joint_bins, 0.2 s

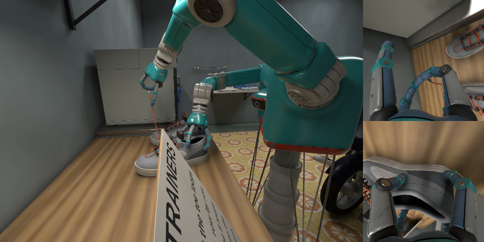R joints 88 3 -76 80 -103 63 102, 372 196 62, 8 41 -91, -99 13 -3, 83, tips 0 -50 123, 56 0 123, 0 47 123, -56 0 123. L joints 122 59 -109 102 -90 42 -61, 579 149 270, 62 -24 -75, -60 -76 -25, 0, tips 0 5 112, 77 0 122, 0 -6 112, -78 0 121. Torso joints 456. Base. Camera 207 803 364, 31 -90 -30, -95 -32 -3

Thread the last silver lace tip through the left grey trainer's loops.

128 128 128 128 128 128 128 138 128 128 128 129 128 129 128 128 128 128 128 128 127 128 128 128 128 128 128 0 128 128 128 128 128 128 128 128 128 128 128 128 128 128 128 128
